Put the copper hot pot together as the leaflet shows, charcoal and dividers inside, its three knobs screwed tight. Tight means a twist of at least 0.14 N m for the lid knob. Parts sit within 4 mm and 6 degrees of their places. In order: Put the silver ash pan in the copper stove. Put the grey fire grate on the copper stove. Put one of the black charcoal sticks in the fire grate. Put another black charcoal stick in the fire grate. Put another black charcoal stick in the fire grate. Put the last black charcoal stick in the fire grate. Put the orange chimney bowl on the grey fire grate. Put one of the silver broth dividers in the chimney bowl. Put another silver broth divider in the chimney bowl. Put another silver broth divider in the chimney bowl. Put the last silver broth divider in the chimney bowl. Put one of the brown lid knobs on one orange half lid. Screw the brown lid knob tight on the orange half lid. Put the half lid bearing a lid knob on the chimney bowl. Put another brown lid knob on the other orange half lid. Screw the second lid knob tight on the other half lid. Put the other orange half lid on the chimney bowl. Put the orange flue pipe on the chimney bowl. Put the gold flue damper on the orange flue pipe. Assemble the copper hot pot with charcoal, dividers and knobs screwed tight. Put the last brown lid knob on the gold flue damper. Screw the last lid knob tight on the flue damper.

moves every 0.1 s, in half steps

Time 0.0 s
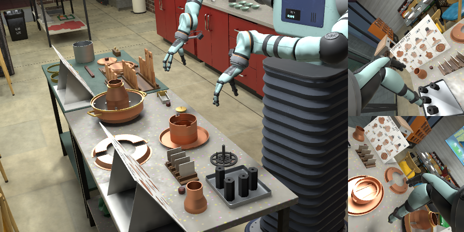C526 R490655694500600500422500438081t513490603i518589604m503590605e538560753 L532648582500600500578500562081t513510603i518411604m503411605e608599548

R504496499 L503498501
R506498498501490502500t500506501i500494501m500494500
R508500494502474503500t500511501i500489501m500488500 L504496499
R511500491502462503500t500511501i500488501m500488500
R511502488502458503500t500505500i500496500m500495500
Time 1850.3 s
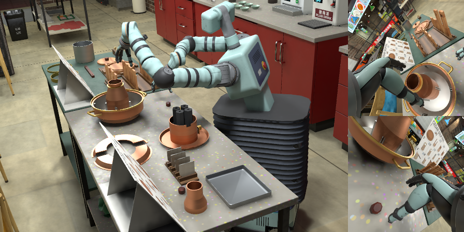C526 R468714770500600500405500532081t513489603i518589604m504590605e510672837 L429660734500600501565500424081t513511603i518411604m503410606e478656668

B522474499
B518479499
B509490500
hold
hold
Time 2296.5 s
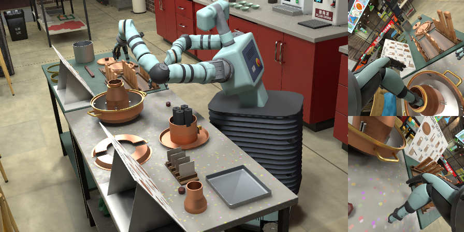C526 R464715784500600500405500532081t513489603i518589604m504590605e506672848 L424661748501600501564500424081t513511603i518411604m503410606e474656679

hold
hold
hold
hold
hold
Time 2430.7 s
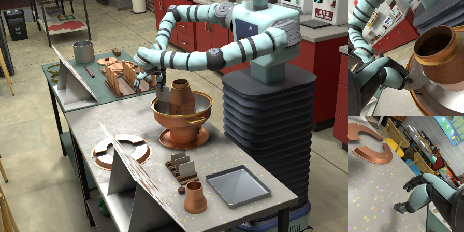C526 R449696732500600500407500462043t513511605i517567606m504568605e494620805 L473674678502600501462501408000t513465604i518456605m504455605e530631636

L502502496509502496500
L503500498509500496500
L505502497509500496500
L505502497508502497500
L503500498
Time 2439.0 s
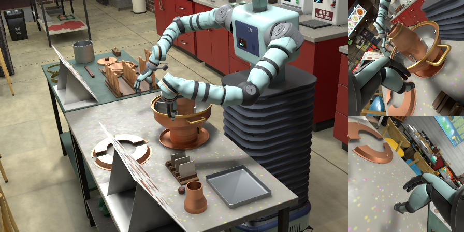C526 R449698732500600500407500462043t513511605i517567606m504568605e499638809 L484683625500600503517503401016t512475604i517446605m503447605e555656607

L516568431496478501500
L515568437497478499500
L515562440497480499500
L512548453496486501500
L509530470496490501500
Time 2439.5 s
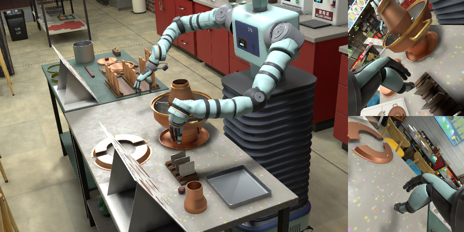C526 R449698732500600500407500462043t513511605i517567606m504568605e499638809 L487702607500600500536500407016t512475604i517446605m503447605e562662605

L504514485498494501500
hold
hold
hold
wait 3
L502496503
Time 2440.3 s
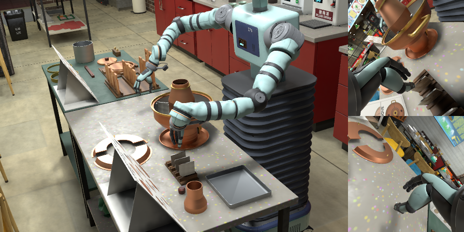C526 R449698732500600500407500462043t513511605i517567606m504568605e499638809 L488703606500600500537500407016t512475604i517446605m503447605e562662605

hold
hold
hold
L500516500
L497536502
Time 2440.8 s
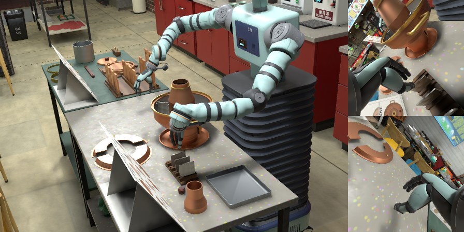C526 R449698732500600500407500462043t513511605i517567606m504568605e499638809 L487706606500600500537500407016t512475604i518446605m503447605e562663606

L498544504
L501544502499500498500t500498500i500502500m500502500
L503536501t500496500i500504500m500505500
L501526502t500496500i500504500
L503512501t500496500i500504500m500505500
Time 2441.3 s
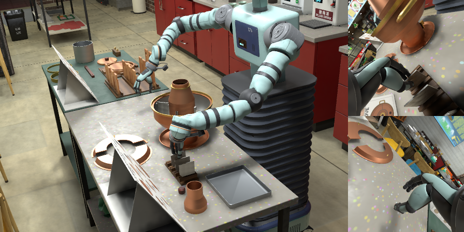C526 R449698732500600500407500462043t513511605i517567606m504568605e499638809 L487716606501600500537500407008t512472604i517450605m503451605e559664610

Lt500496500i500505500m500505500
Lt500496500i500505500m500505500
Lt500496500i500505500m500505500
Lt500496500i500505500
Lt501494498i500504499m500502499
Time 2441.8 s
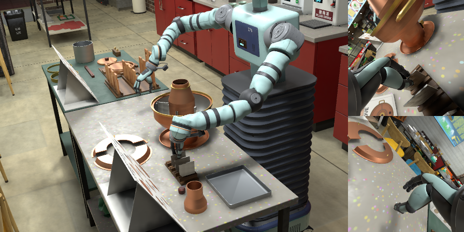C526 R449698732500600500407500462043t513511605i517567606m504568605e499638809 L487716606500600500537500407000t512468605i518456606m503456606e559664610

Lt502482492i499510494m500505496
L503498501t504472485i499517490m501509494
L503492501t504471484i499518489m501510494
L503470501i499519490m501511494
L502448503500498500500
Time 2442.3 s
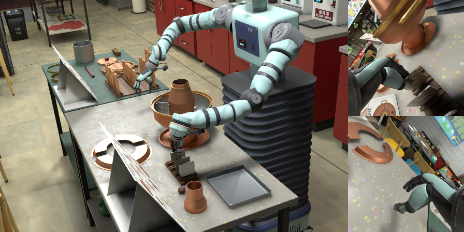C526 R449698732500600500407500462043t513511605i517567606m504568605e499638809 L487713606500600500537500407000t513465604i517456605m503456605e560664609

L504436509500496500500
L504432517501492502500
L501426526501484502500
L498418537502480499500
L502414542502478499500
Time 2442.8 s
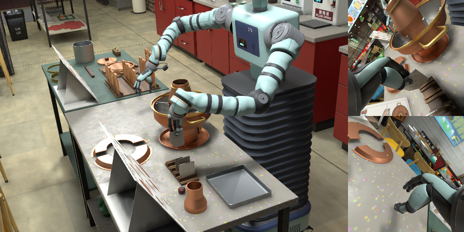C526 R449698732500600500407500462043t513511605i517567606m504568605e499638809 L486693613500600499549499413000t513465604i518456605m503456605e565663604

L501410545503476501500e504490488
L500410543503476501500
L499412542500478500500
L501418540500478500500
L501426540503478501500
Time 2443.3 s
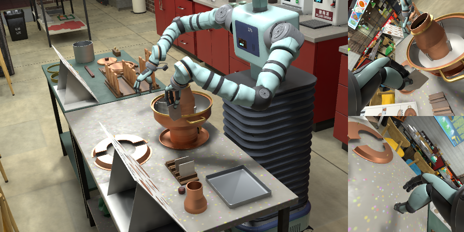C526 R449698732500600500407500462043t513511605i517567606m504568605e499638809 L486670625500600499568499426000t513465604i518456605m503456605e565658600

L500450546503476501500
L500474553503472501500e489504509
L499496556503470501500e491518518
L498514559501468502500
L499526556500470500500
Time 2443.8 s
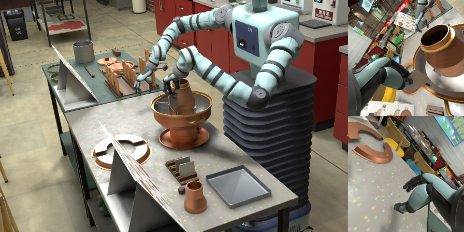C526 R449698732500600500407500462043t513511605i517567606m504568605e499638809 L485668640499600500586501448000t513465604i518456605m503456605e563659602

L500530550500474500500
L501528540501478502500
L501524531501482502500
L503512515
L503500505t503473485
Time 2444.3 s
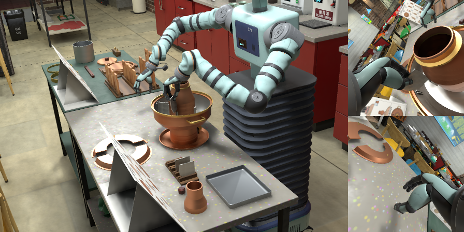C526 R449698732500600500407500462043t513511605i517567606m504568605e499638809 L485674649499600500593501463000t513465604i518456605m503456605e563664606

hold
hold
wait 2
L503498498501502502500
L505502497503504505500
L505504497507506507500
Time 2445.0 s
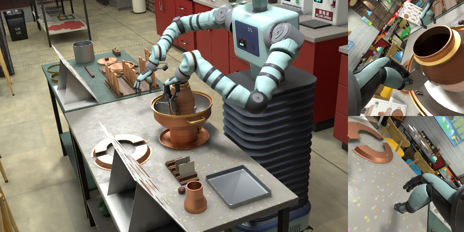C526 R449698732500600500407500462043t513511605i517567606m504568605e499638809 L485674649498600501592502461000t513465604i518456605m503456605e564665606

L507504496508508509500
L505502497504506507500
L503502498502504503500
L503502501
L503502501
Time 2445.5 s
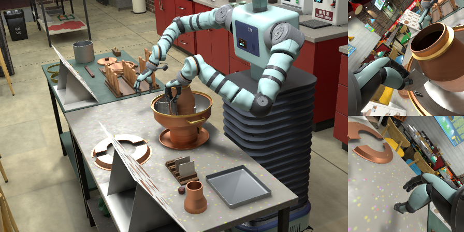C526 R449698732500600500407500462043t513511605i517567606m504568605e499638809 L485676648493600506590509457000t513465604i518456605m503456605e567668607

L502502499
L502502499
L503502501
L503504501
L503506501e502510511
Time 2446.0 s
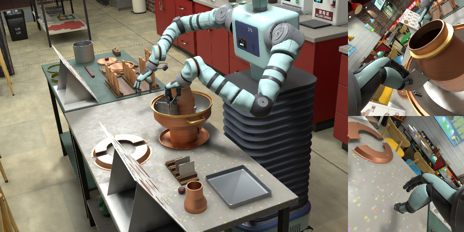C526 R449698732500600500407500462043t513511605i517567606m504568605e499638809 L485678648493600506590509457000t513465604i518456605m503456605e568669607

L503508501t502474486m501511494
L503508501
L503508498
L503504498
hold
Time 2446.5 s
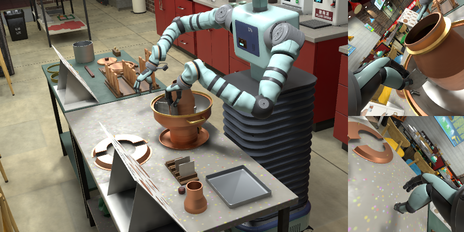C526 R449698732500600500407500462043t513511605i517567606m504568605e499638809 L485681648493600506590509457000t513465604i518456605m507456605e569671609

hold
hold
L503498501502496499500
L502500499503494498500
L503500498503496498500
L504500499
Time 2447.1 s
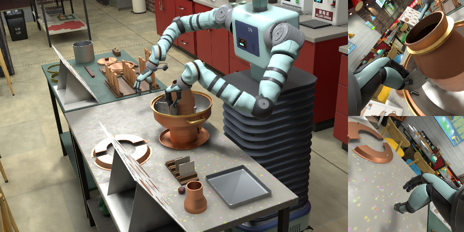C526 R449698732500600500407500462043t513511605i517567606m504568605e499638809 L485681648494600507591508460000t513465604i518456605m507456605e569671609

L503502501
L503502501t503473485m497512493
hold
L502500499
L502504499
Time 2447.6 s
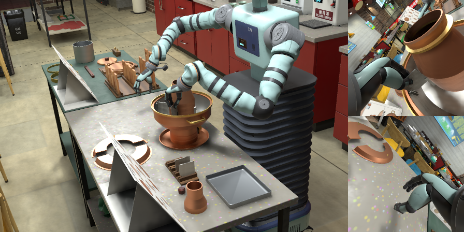C526 R449698732500600500407500462043t513511605i517567606m504568605e499638809 L485682648494600507591508460000t513465604i518456605m505456605e570672609

L504508499
L504508499
L503506501
L503506501
L503508501
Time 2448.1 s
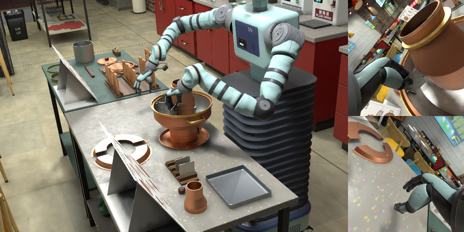C526 R449698732500600500407500462043t513511605i517567606m504568605e499638809 L485685648494600507591508460000t513465604i518456605m505456605e571673610

L502508499
L502506499
L504506499
L504508499
L503508501
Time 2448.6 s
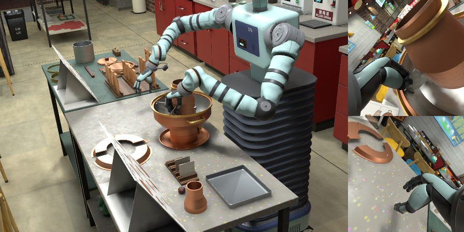C526 R449698732500600500407500462043t513511605i517567606m504568605e499638809 L485688648494600507591508460000t513465604i518456605m505456605e572675611

L503508501
L503506498
L503506498
L503508501
L503508501
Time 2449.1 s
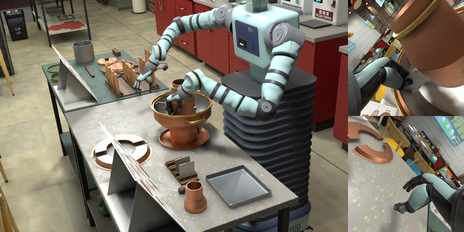C526 R449698732500600500407500462043t513511605i517567606m504568605e499638809 L485691648494600507591508460000t513465604i518456605m505456605e573676611

L503504498
L503502498
hold
L503498501
hold
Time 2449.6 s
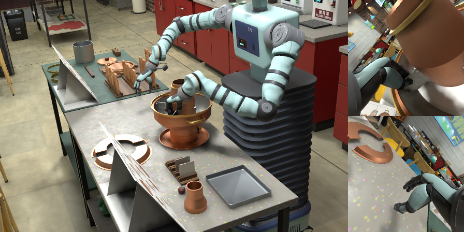C526 R449698732500600500407500462043t513511605i517567606m504568605e499638809 L485693648494600507591508460000t513465604i518456605m505456605e573676612

hold
Lt504474486
hold
L503498498
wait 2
Lt502486494i499510496m499506497
Lt500499500i500500501m500501500
Lt500501500i500499500m500499500
Lt500502500i500499499m500499500
Li500498499m501498499
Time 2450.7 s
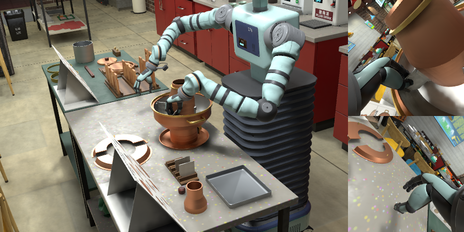C526 R449698732500600500407500462043t513511605i517567606m504568605e499638809 L485693648494600507591508460001t513468604i518454605m505454606e573676612

L503492498t500499499i500501499m500501499
L503470498t500504500i500495500m501495500
L503448493500502500500t500507500i500493500m500493500
L505442475497512499500t500507501i500493500m499492500e483468475
L507446452497520499500i500496500m499496500e489464469
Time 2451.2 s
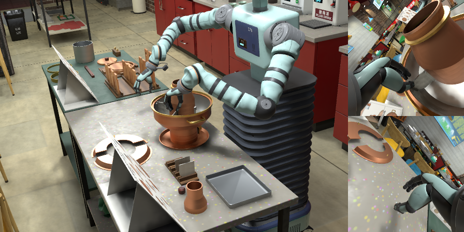C526 R449698732500600500407500462043t513511605i517567606m504568605e499638809 L486683644495600506589508454014t513473604i518447605m505446605e571672608

L508456440499526498500i500499500m499499500e495462465
L509468434498528497500e498462468
L512486435496528498500e501472476
L511506437497528499500
L510530433496528498500
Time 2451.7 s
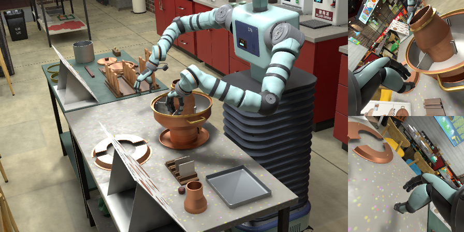C526 R449698732500600500407500462043t513511605i517567606m504568605e499638809 L488680626498600505573505432016t513475604i518446605m504446605e571664600

L510548428496530498500
L511558423496532498500
L511560420494534499500
L511560420493534500500
L510558426493532500500
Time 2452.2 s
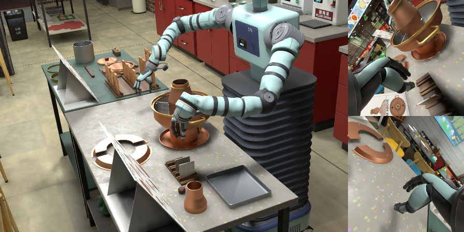C526 R449698732500600500407500462043t513511605i517567606m504568605e499638809 L490697604500600502548501412016t513475604i518446605m504446605e569661600

L510544443496526501500
L508528461496518501500
R503496501 L504512481
L502500496497502499500
L503496501
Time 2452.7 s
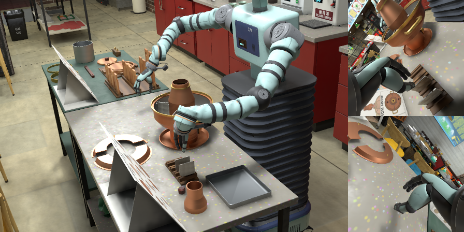C526 R449698732500600500407500462043t513511605i517567606m504568605e499638809 L491703596500600500538500407016t513475604i518446605m504446605e564659601

hold
L501500502
L501516502
L501534502
L501544502498498501500
L501544502t500497500i500502500m499502500
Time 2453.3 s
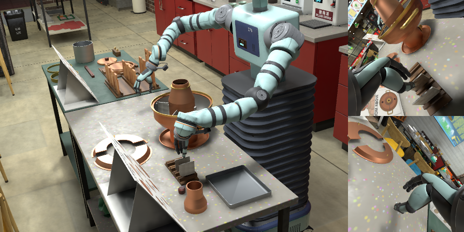C526 R449698732500600500407500462043t513511605i517567606m504568605e499638809 L491710596500600499538499408016t513475604i518446605m504446605e563660603

L501536502t500495500i500504500m499505500
L503526501
L503514501t500495500i500504500m500505500
L503502501t500496500i500504500m500505500
Lt500496500i500504500m500505500
